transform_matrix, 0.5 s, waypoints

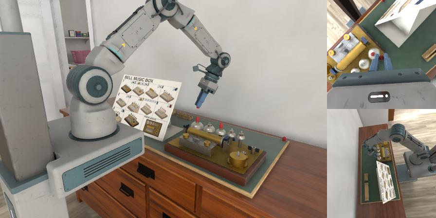R 542 -112 185, -30 27 -91, 66 75 1, 14. Base. Camera -273 -589 462, 72 62 -31, 65 -76 0
matrix: -0.692 0.656 -0.301 0.542 0.597 0.754 0.273 -0.112 0.406 0.009 -0.914 0.185; gripper: 0.014
base: 0.000 0.000 0.000

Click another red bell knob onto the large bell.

matrix: -0.744 0.585 -0.324 0.508 0.534 0.811 0.239 -0.194 0.402 0.004 -0.915 0.158; gripper: 0.000
